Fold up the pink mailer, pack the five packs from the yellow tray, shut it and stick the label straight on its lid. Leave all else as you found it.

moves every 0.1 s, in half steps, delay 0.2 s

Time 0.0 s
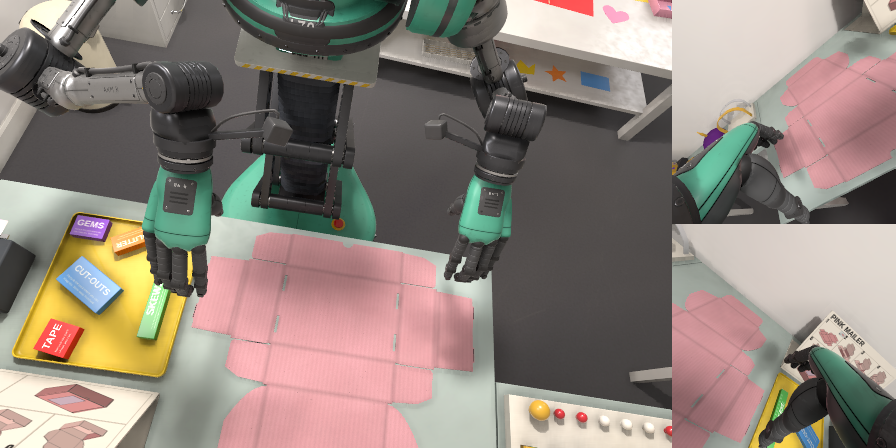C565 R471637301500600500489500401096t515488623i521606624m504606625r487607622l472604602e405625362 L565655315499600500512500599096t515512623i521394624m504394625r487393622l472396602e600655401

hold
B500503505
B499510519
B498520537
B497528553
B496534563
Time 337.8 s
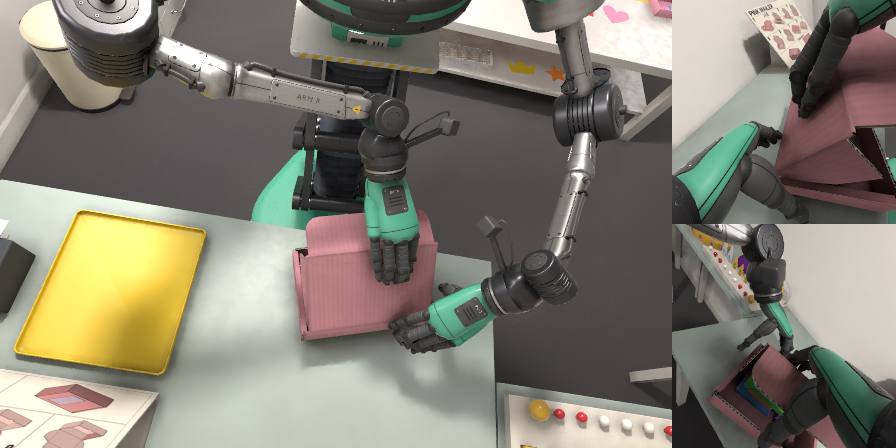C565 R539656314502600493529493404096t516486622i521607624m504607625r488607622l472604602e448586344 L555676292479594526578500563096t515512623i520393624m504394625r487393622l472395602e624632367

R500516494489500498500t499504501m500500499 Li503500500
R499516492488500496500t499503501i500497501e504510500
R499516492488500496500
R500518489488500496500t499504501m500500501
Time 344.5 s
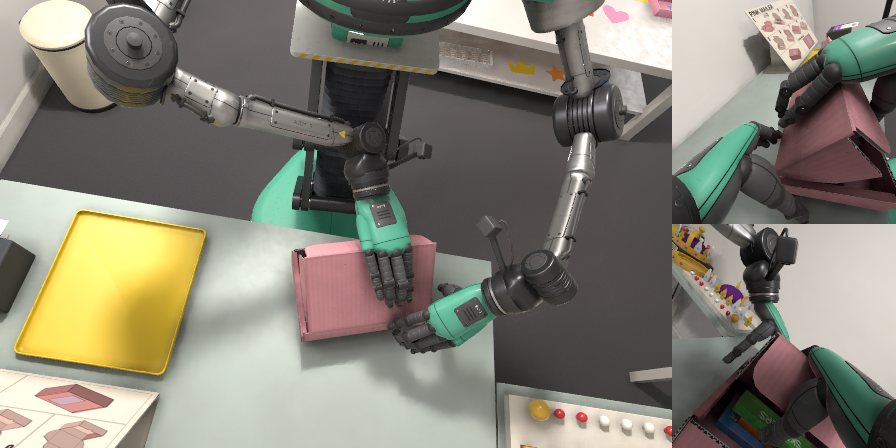C565 R541665305513590458528456414096t516491623i521605625m504607626r488607622l472604602e449597345 L555676292479594526578500563096t515512623i521392623m504394625r487393622l472395602e624632367

R500502489490500495500
R500502489490500497500 Li503499499
R501502491490500495500
R501500491490500495500 Li503499499
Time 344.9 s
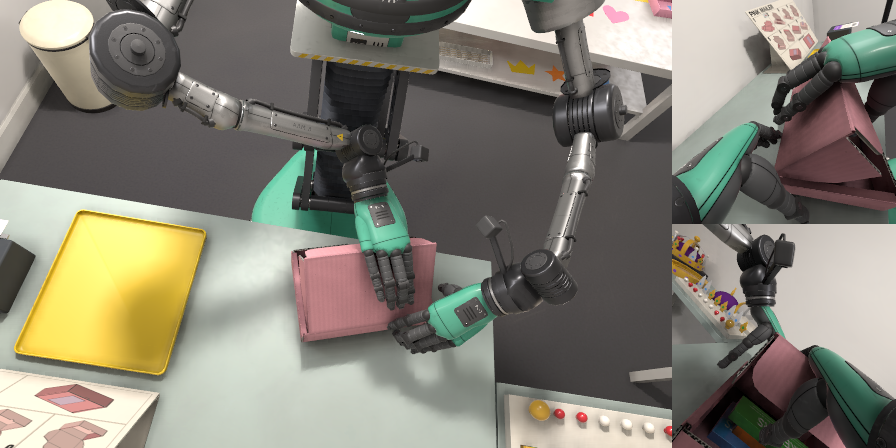C565 R541665303515586451527449418096t516491623i521605625m504607626r488607622l472604602e450599345 L555676292479594526578500563096t515512623i521392623m504394625r487393622l472395602e624632367

R501500491490500495500 Li503499499
R500500489490500495500
R498500490490500495500
R499500492490500495500
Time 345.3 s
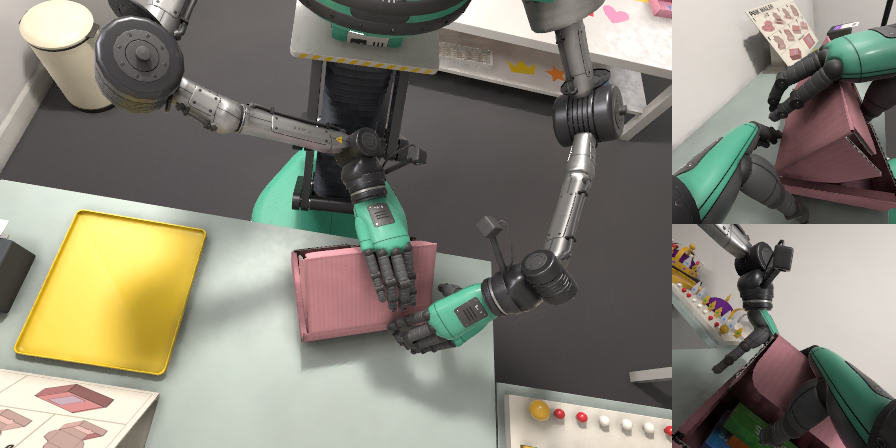C565 R542664302517581444525442423096t516491623i521605625m504607626r488607622l472604602e450601345 L555676292479594526578500563096t515512623i521392623m504394625r487393622l472395602e624632367

R499500492490500495500
R501500491492500495500e504502500
R500500489492500495500t499502501
R499500492
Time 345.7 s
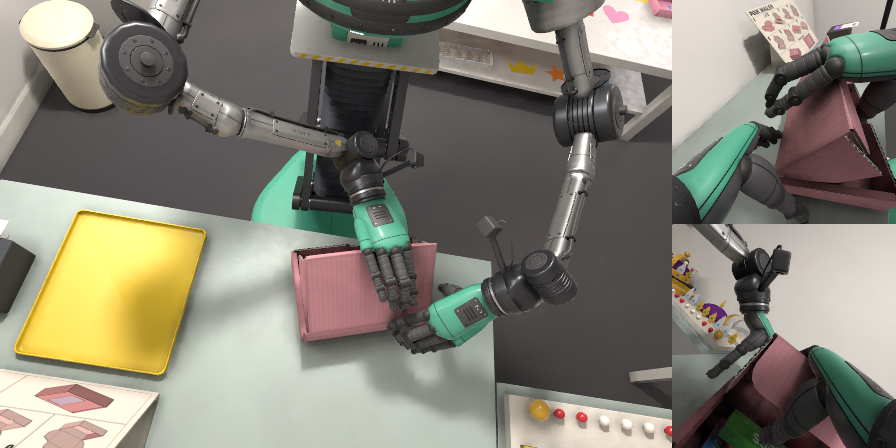C565 R542663301518576438524436427096t516491623i521605625m504607626r488607622l472604602e450603346 L555676292479594526578500563096t515512623i521392623m504394625r487393622l472395602e624632367

hold
Rt500502500
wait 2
Li502499499
Li502499499
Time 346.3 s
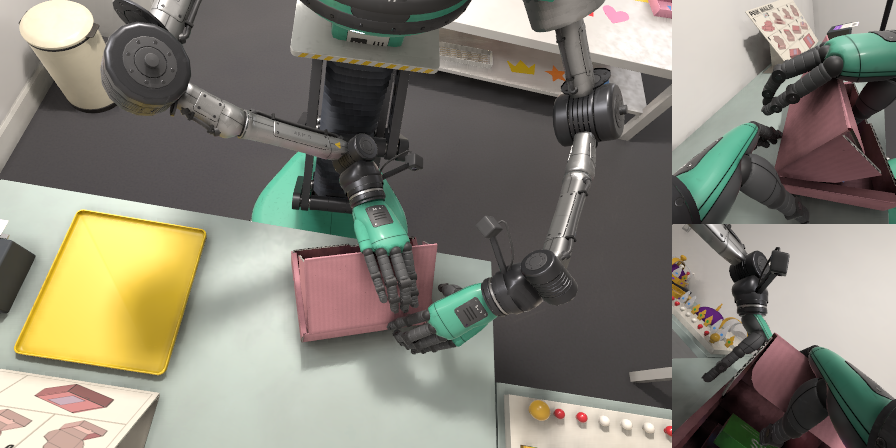C565 R542663300519574436523433430096t515491623i521605625m504607626r488607622l472604602e451603346 L555676292479594526578500563096t515512623i521392623m504394625r487393622l472395602e624632367

Li502499499
Li502499499
Li502499499
Li502499499
Li502500499
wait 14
Li502499499
Li502499499
hold
Rt500501501
hold
hold
hold
hold
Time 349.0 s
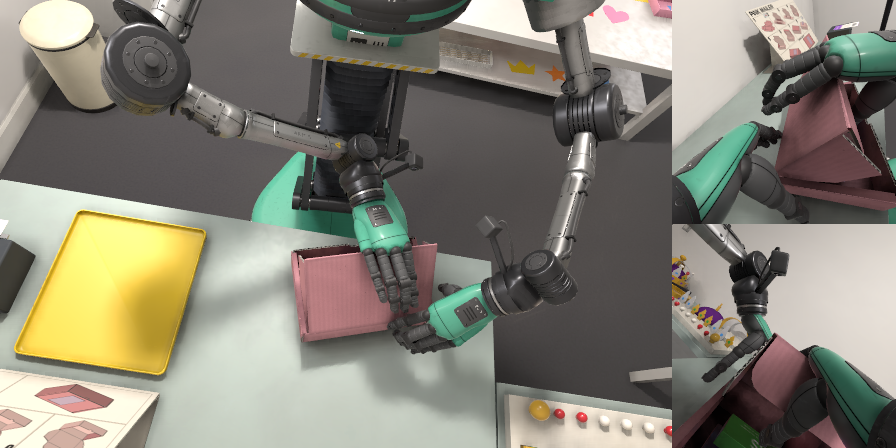C565 R542663300519574436523433430096t515490623i521605625m504607626r488607622l472604602e451603346 L555676292479594526578500563096t515512623i521392623m504394625r487393622l472395602e624632367

hold
hold
hold
hold
Rt500502500
hold
hold
Rt500501500
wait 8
R498506501506498500500
R498508505513498501500
R498510507519500504500
R497510508519500504500
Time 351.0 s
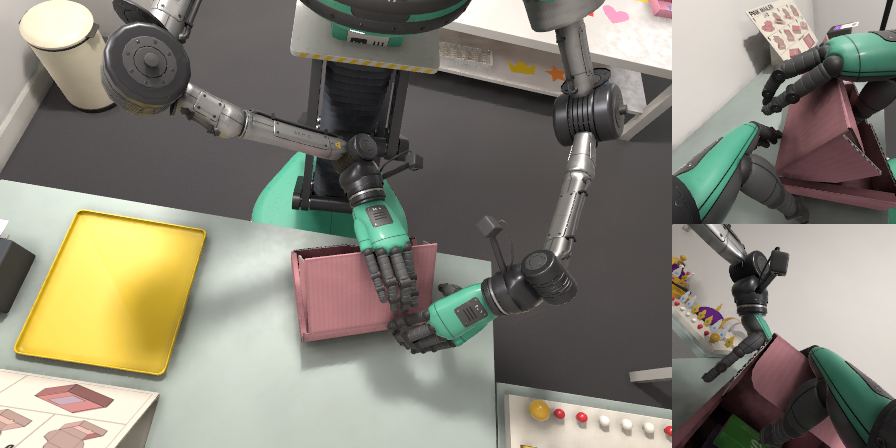C565 R542663300519575437523434429096t516491623i521605625m504607626r488607622l472604602e451603346 L555676292479594526578500563096t515512623i521392623m504394625r487393622l472395602e624632367

R497510508519500504500
R497510510519500506500
R497508510519500506500e499484496
R498506511519498504500e500482496
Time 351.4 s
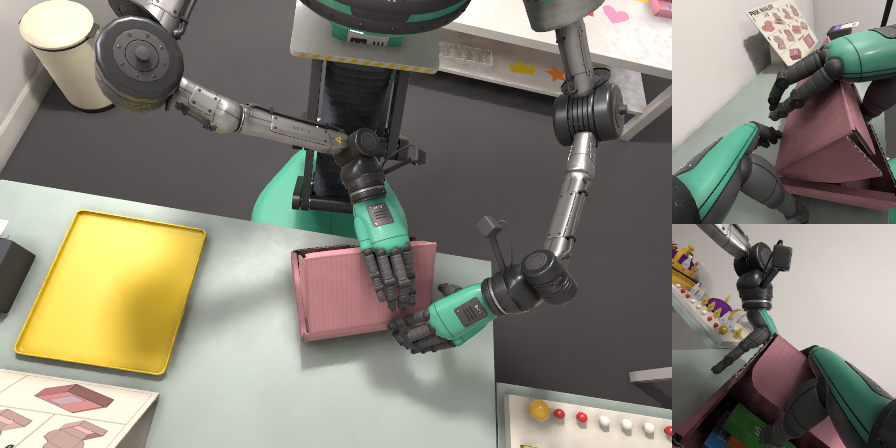C565 R541664302516582446525443422096t516491623i521605625m504607626r488607622l472604602e450601346 L555676292479594526578500563096t515512623i521392623m504394625r487393622l472395602e624632367

R497504516519498504500 Li501499499
R497500520519500506500
R496488529517500506500
R495478538515500505500
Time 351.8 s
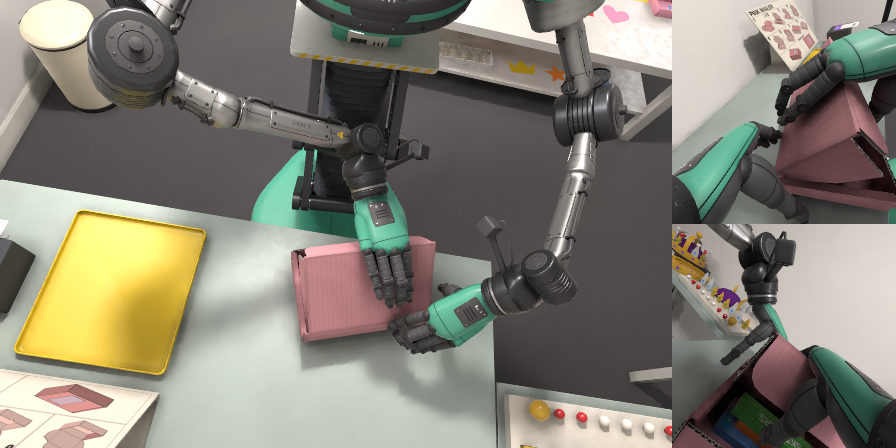C565 R541666305514589456527454415096t516491623i521605625m504607626r488607622l472604602e449598345 L555676292479594526578500563096t515512623i521392623m504394625r487393622l472395602e624632367

R494472541510500503500
R493470539507500502500t499499501
R493466539500500500500t499497501e489480500 L500500500i500498499
R493460539t500497500 Li500498499
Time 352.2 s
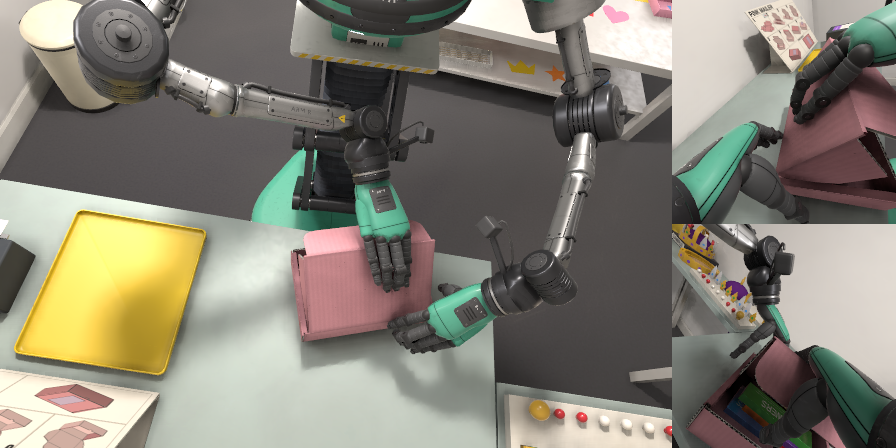C565 R540662313510593466528464411096t516492623i521605625m504607626r488607622l472604602e447595345 L555676292479594526578500563096t515512623i522394624m504394625r487393622l472395602e624632367

R495444532503498501500 Li500498499
R499430520510500503500 Li500498499
R499430509512500504500e492454501
R500446504512500504500e496458500 Li500497499
